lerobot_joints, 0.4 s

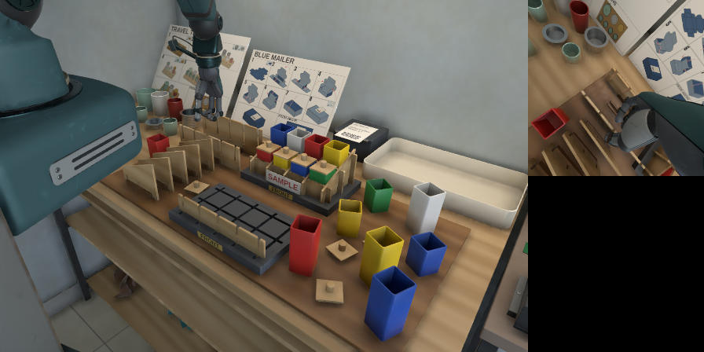R joints -10 65 71 44 20, 616 122 127, -59 11 -80, 79 -14 -60, 12, tips 15 38 124, 23 65 102, 3 67 107. Torso joints 748. Base. Camera -184 -377 498, 80 32 -51, 37 -93 0
{"j1.pos": -9.8, "j2.pos": 64.8, "j3.pos": 71.4, "j4.pos": 43.8, "j5.pos": 19.9, "grip.pos": 13, "thumb_x.pos": 15.3, "thumb_y.pos": 38.3, "thumb_z.pos": 124.1, "index_x.pos": 22.5, "index_y.pos": 64.5, "index_z.pos": 101.7, "middle_x.pos": 3.1, "middle_y.pos": 66.5, "middle_z.pos": 106.6, "t1.pos": 747.8, "forward.pos": 0.0, "left.pos": 0.0, "turn_left.pos": 0.0}

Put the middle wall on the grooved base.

{"j1.pos": -10.0, "j2.pos": 66.1, "j3.pos": 72.3, "j4.pos": 41.6, "j5.pos": 28.5, "grip.pos": 13, "thumb_x.pos": 15.4, "thumb_y.pos": 38.3, "thumb_z.pos": 124.3, "index_x.pos": 22.5, "index_y.pos": 64.2, "index_z.pos": 101.7, "middle_x.pos": 3.1, "middle_y.pos": 66.2, "middle_z.pos": 106.6, "t1.pos": 747.9, "forward.pos": 0.0, "left.pos": 0.0, "turn_left.pos": 0.0}
